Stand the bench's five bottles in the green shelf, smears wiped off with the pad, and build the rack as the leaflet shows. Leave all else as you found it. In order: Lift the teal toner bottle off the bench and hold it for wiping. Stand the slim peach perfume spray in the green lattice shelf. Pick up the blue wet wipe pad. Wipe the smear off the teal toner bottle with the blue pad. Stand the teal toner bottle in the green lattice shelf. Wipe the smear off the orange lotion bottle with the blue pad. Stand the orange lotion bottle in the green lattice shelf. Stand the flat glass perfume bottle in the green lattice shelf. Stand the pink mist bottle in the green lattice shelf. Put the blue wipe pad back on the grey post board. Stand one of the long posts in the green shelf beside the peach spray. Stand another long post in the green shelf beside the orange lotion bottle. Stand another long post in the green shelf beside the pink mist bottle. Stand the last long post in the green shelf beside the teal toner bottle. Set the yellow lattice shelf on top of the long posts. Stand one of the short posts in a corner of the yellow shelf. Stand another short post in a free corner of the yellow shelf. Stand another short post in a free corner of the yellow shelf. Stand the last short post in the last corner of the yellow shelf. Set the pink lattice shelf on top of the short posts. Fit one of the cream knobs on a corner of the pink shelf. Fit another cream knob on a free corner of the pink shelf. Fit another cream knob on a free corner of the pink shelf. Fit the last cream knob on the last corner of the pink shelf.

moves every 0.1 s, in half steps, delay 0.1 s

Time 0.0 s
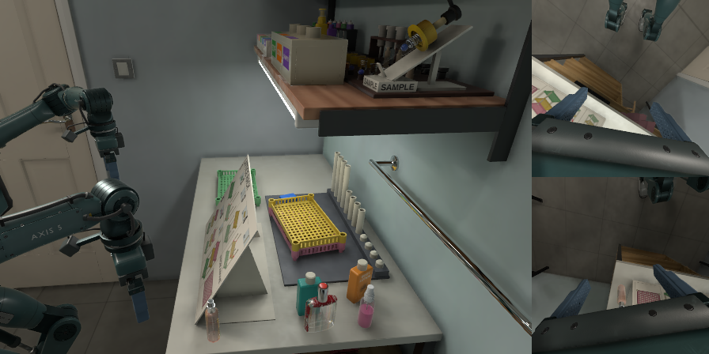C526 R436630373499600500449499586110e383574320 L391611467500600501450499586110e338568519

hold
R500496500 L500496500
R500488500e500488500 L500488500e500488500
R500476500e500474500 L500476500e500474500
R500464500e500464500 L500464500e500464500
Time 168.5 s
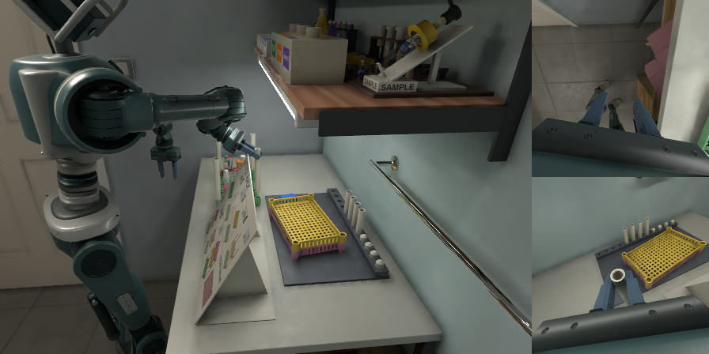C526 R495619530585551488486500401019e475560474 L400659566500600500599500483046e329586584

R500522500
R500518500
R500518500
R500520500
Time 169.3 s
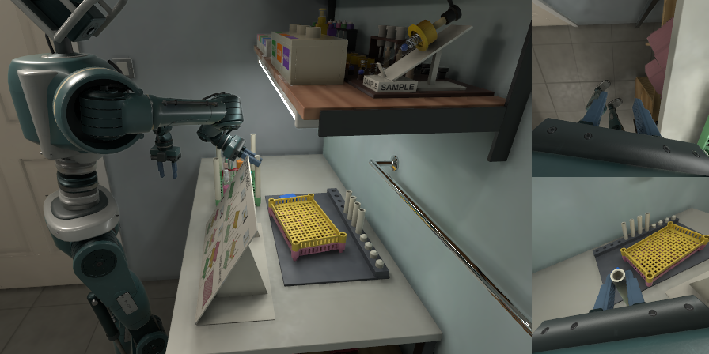C526 R495627530586550487485500401019e473566475 L400659566500600500599500483046e329586584

R500526498
hold
hold
R500514498
R500504498
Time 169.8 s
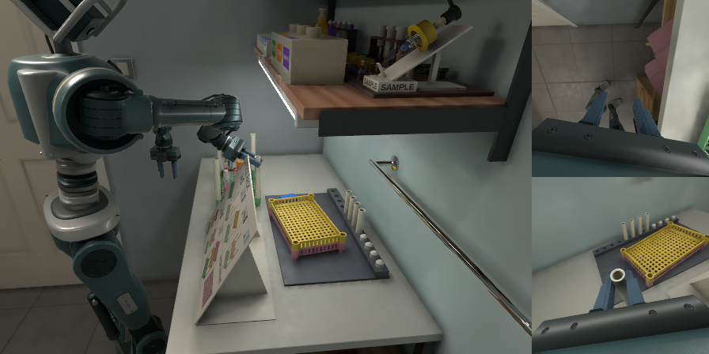C526 R495627530586549487485501401019e473566475 L400659566500600500599500483046e329586584

R500502500
R498500500500500504516
hold
R498500500
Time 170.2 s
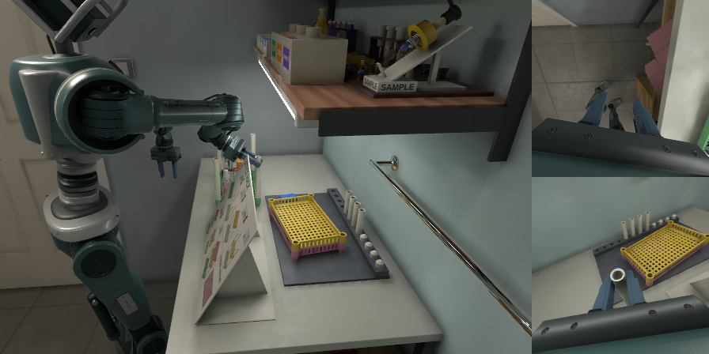C526 R494627530585550488485501401030e474565475 L400659566500600500599500483046e329586585

hold
hold
hold
E509500
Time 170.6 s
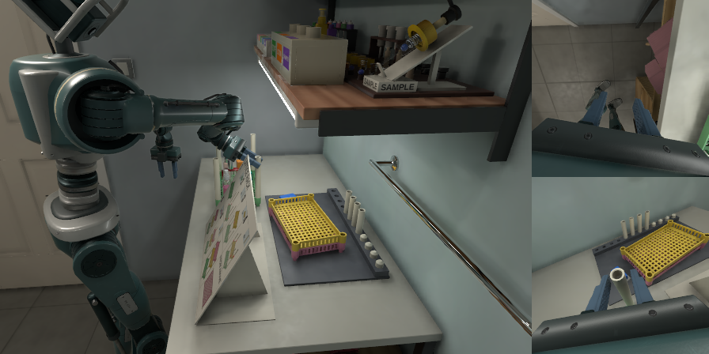C526 R495627530585551488485501401035e474565475 L400659566500600500599500483046e329586585

E533500
E565500
E593501
E605501
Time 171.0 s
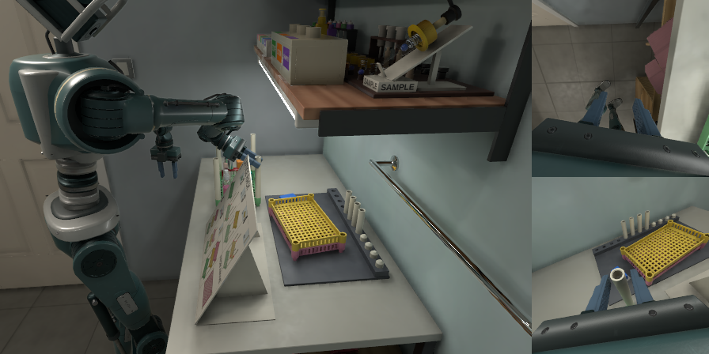C526 R495627530585551488485501401035e474565475 L400659566500600500599500483046e329586584

E597501
E568500
hold
hold
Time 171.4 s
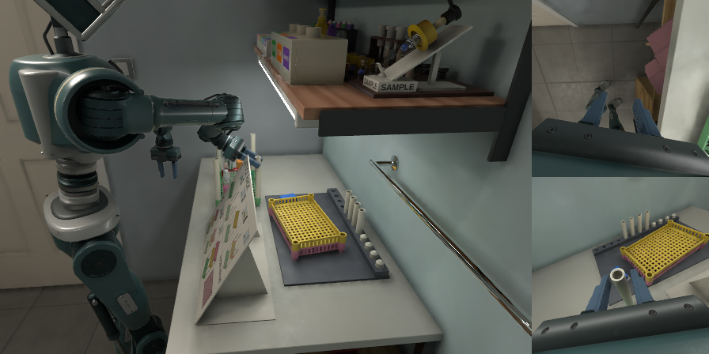C526 R495627530585551487485501401035e474565475 L400659566500600500599500483046e329586584

hold
hold
hold
hold
R492486502e498486506
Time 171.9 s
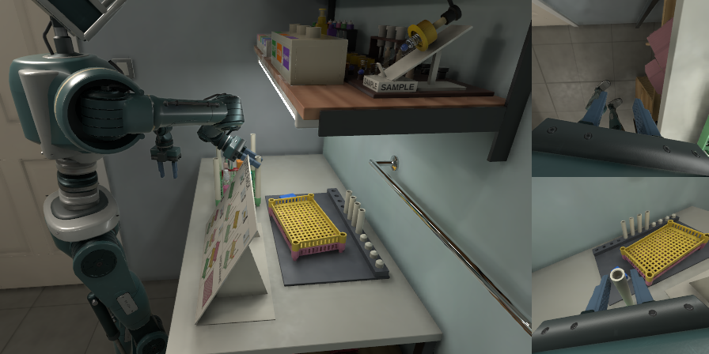C526 R495627530585551487485500401035e474565475 L400659566500600500599500483046e329586584

R482470502
R471450505
R475440505499502502487
R520454506498512506500
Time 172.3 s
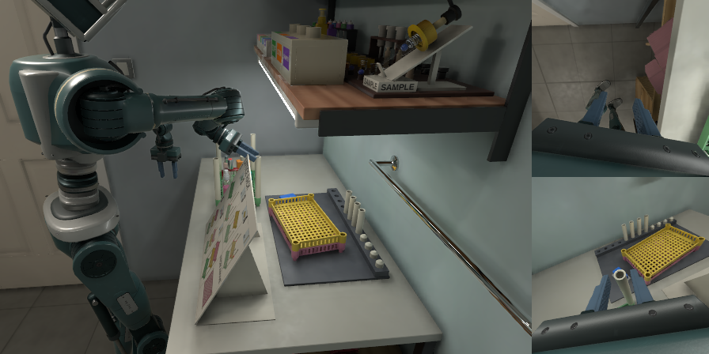C526 R490618531585551487485500401032e474559476 L400659566500600500599500483046e329586585

R575478506500522512500
R604496501498526518500
R606504495497526519500
R601514484499524521500
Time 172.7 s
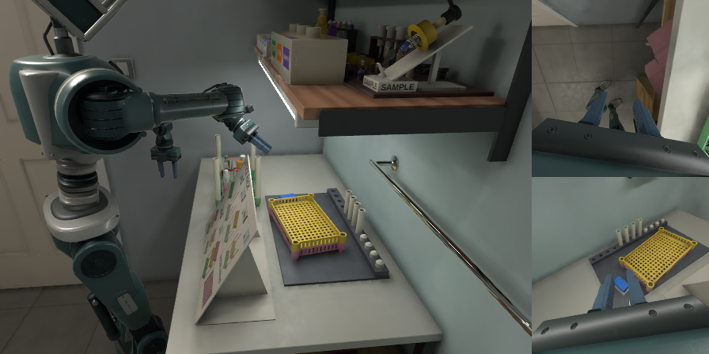C526 R506615532577559474470497405022e475558475 L400659566500600500599500483046e329586585

R594528475499522523500
R582546458499518528500
R565562444500512529500
R548570433503502525500
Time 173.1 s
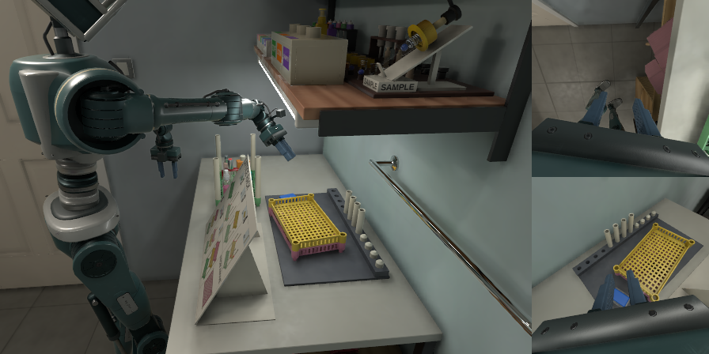C526 R526624523557573462457487411022e475565474 L400659566500600500599500483046e329586585

R536574430506494523500e547516430
R532574428509488520500
R534570425511482516500
R535564423512478510500
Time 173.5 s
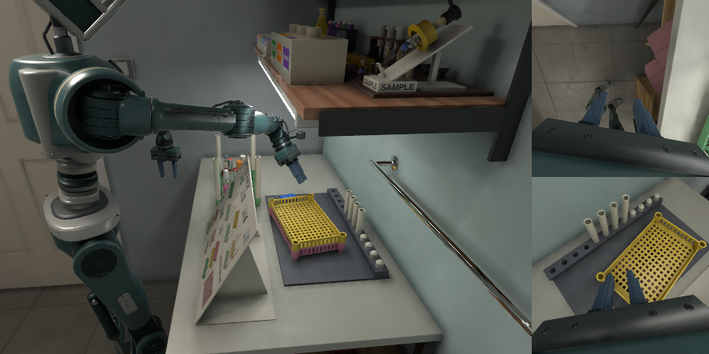C526 R533639508548583470466486407022e485568457 L400659566500600500599500483046e329586584

R536554418514476504500
R531542411513474499500
R526530405512470496500e524488370
R515514403511466498500
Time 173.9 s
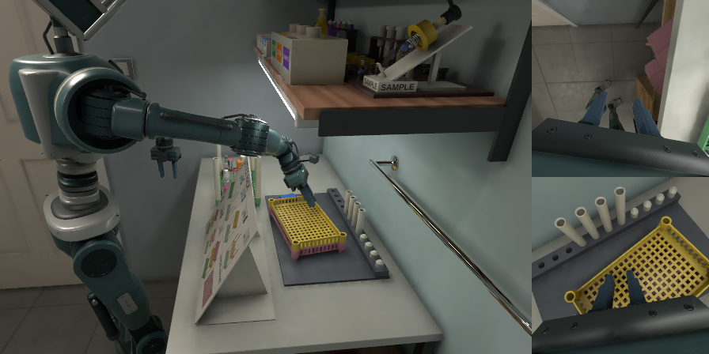C526 R540648492551585486482494402022e491570438 L400659566500600499599500483046e329586584

R507498400507464500500
R503484400503464502500
R501476403502466504500
R499472413502470504500
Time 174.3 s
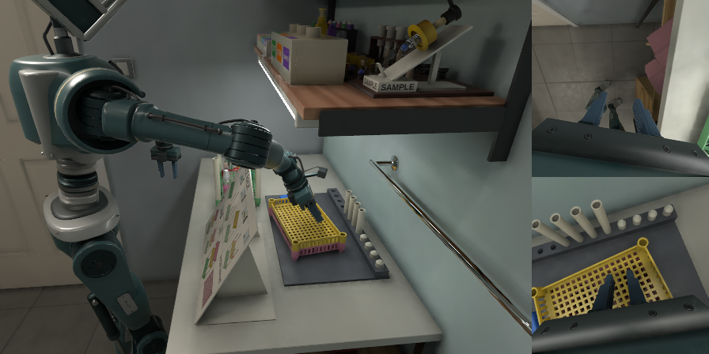C526 R541646468552585506512500401022e490563403 L400659566500600500599500483046e329586585

R499474428501474506500
R500478448500480504500
R501488465498488503500
R499494483499494502500
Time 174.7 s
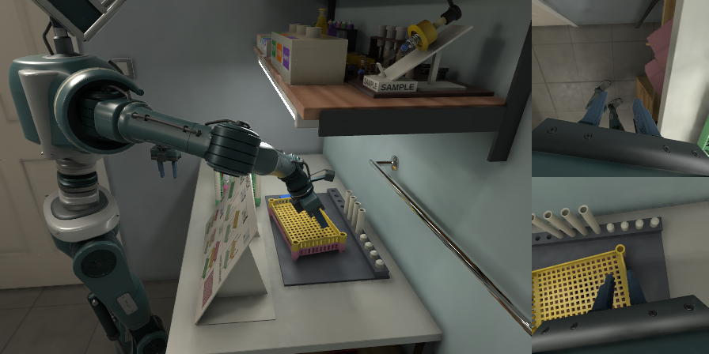C526 R541641456548587514527500404022e485559389 L400659566500600500599500483046e329586585

hold
R500500500
hold
R502506501
R504528500
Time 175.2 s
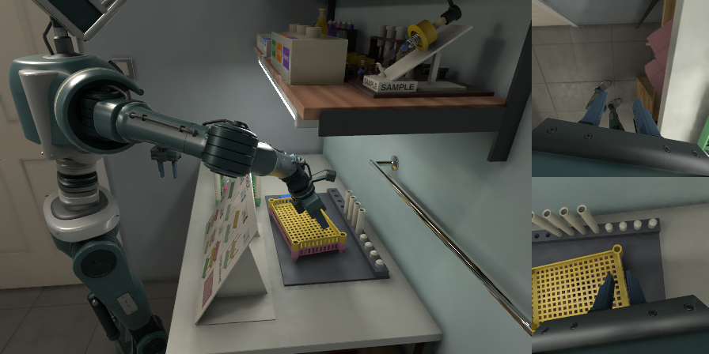C526 R541642456548587514528501404022e485559388 L400659566500600500599500483046e329586585

R508550503
R509554504
R508546503e510514525
R504534500
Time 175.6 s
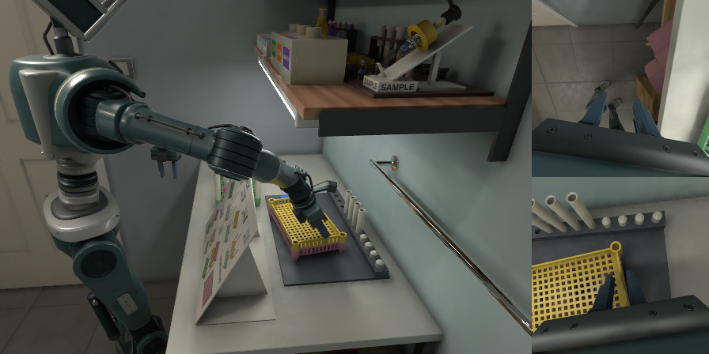C526 R543651456547587514528501404022e486562392 L400659566500600500599500483046e329586585

R504524500
R503518499
R502510501
R502504501
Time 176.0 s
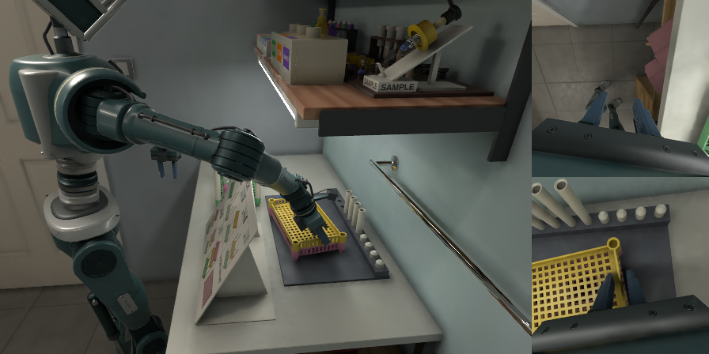C526 R544656456548587514528501404022e487564395 L400659566500600500599500483046e329586584

hold
hold
R498500499500502500478
hold
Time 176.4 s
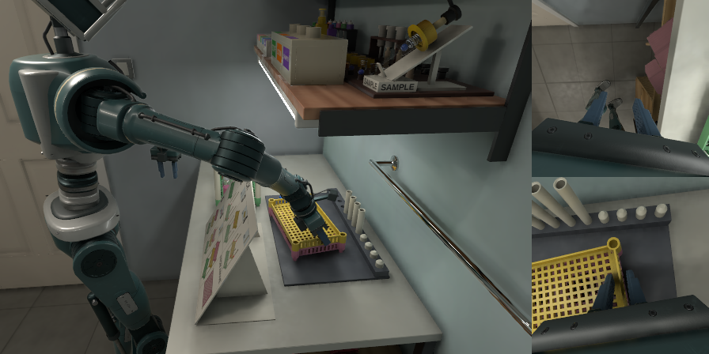C526 R544656457548587514527501404017e487564396 L400659566500600500599500483046e329586584

R500500500500500500500
hold
hold
hold
R500492500
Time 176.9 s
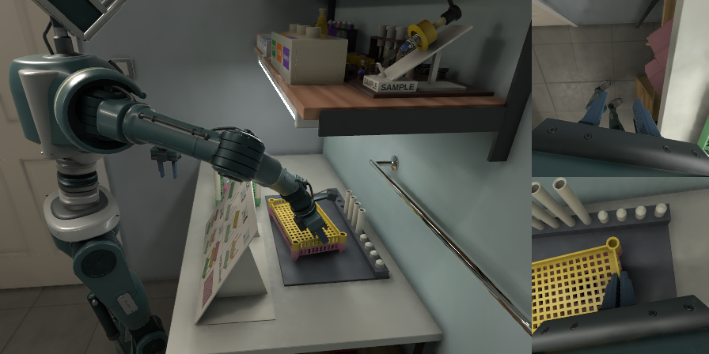C526 R544656457548587514527501404003e487564396 L400659566500600500599500483046e329586584

R500482500
R500468500
R502460508501500503500
R509464541500502514500
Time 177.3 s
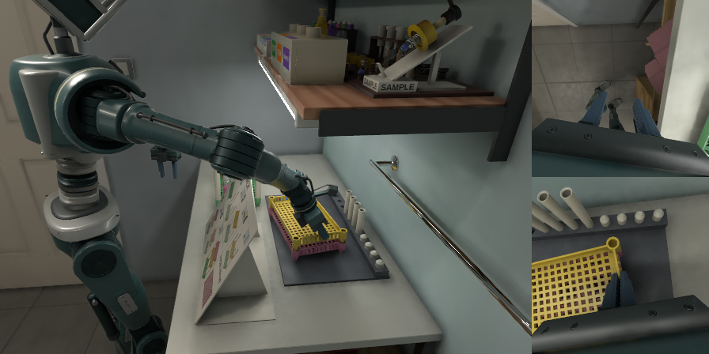C526 R544651457547587514527500404003e487562394 L400659566500600500599500483046e329586584

R516472582497504527500
R517482606498508529500
R509492611498514525500
R499504609495518518500
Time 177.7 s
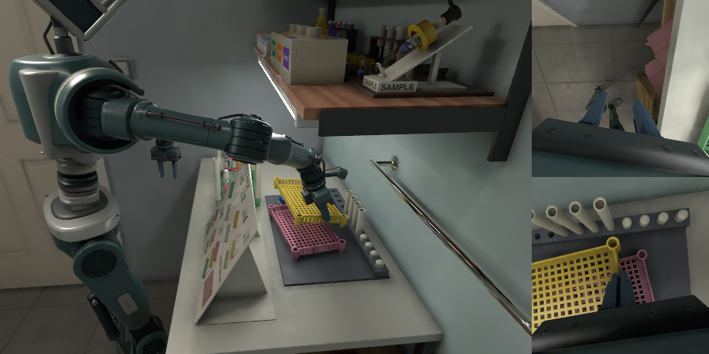C526 R547647477530595509521502402003e492562414 L400659566500600500599500483046e329586585

R491508606494522513500
R484510606494526506500e488520626
R479508603496528500500e479514622
R473498601495530492500
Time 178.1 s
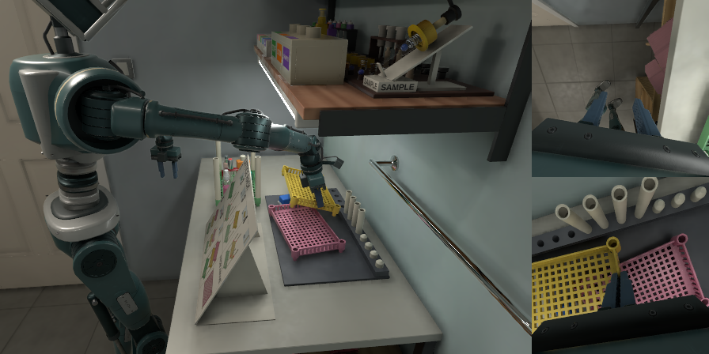C526 R543649499526597499502498400003e490567442 L400659566500600500599500483046e329586584

R466486597496532488500
R461468594496530483500
R459454585497528479500
R456442579500522474500
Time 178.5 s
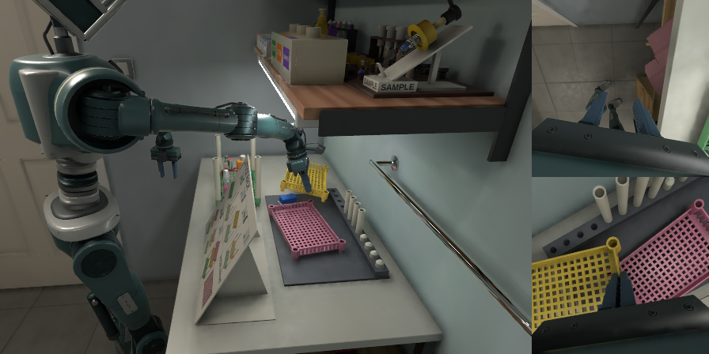C526 R536644517533594489481495402003e484568459 L400659566500600500599500483046e329586584

R455434573503518473500
R452426567506512473500e481454540
R451422561505506474500e482450536
R449422557504500476500e482452531
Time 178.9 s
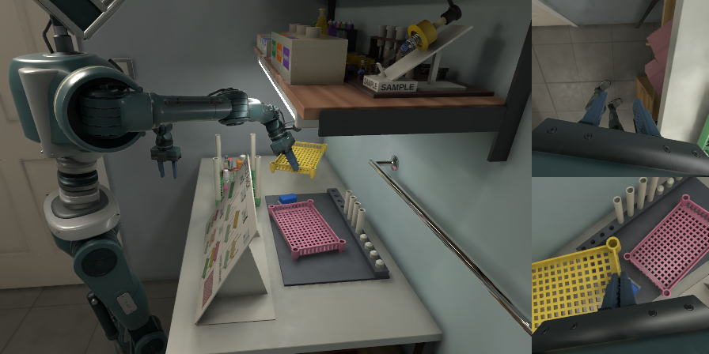C526 R525627533552584486469503405003e477558472 L400659566500600500599500483046e329585584

R444426554502496478500
R435424549500488481500
R426430538499482487500
R414446518497476498500
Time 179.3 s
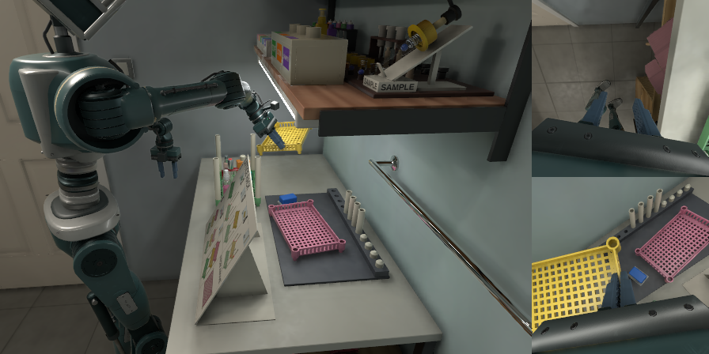C526 R513614542563577490476507403003e474551476 L400659566500600499599500483046e329586584

R404462498496470507500e512448482
R399480475494470513500
R400496459494470517500
R411506457497474519500
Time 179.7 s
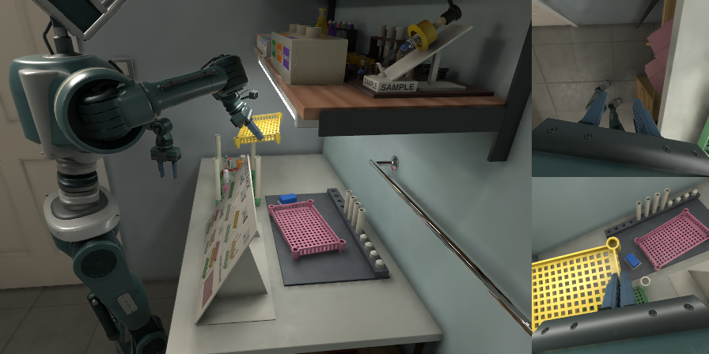C526 R493607540561579500497503400003e477540472 L400659566500600499599500483046e329586584

R426512460497480519500
R447510468497486515500
R466508478498492511500e508492484
R483504489500496507500e504492491
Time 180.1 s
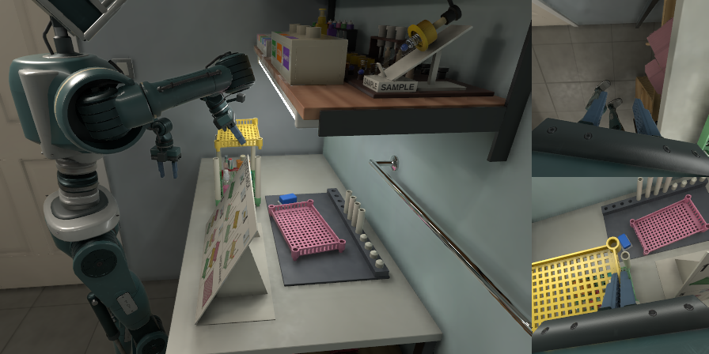C526 R478608532550586506511501401003e481537464 L400659566500600500599500483046e329586584

Re502500497
hold
hold
R502516489
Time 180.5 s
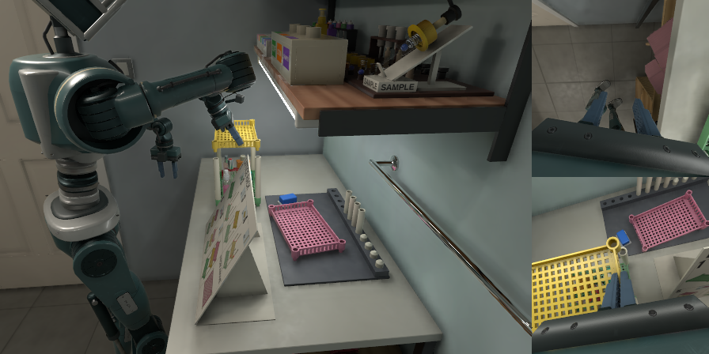C526 R477609531549587506512501401003e482537463 L400659566500600500599500483046e329586584

R503528481501500498500
R503528485
R502518494498500499500
R500516500496500500500
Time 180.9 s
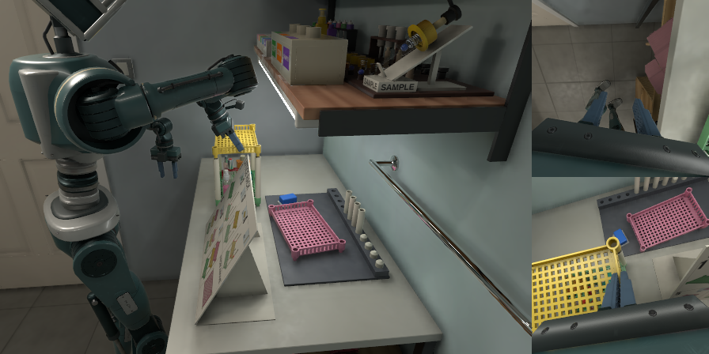C526 R478613528550587506512501401003e483539462 L400659566500600500599500483046e329586584

R500514500496500500500
hold
hold
R500502500
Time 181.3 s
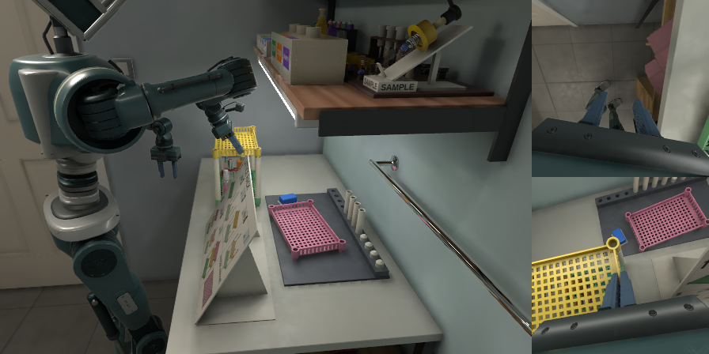C526 R478616528550586505512499401003e482541463 L400659566500600500599500483046e329586584

hold
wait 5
R499510502
R499518502497500501500
R500520500496500500500
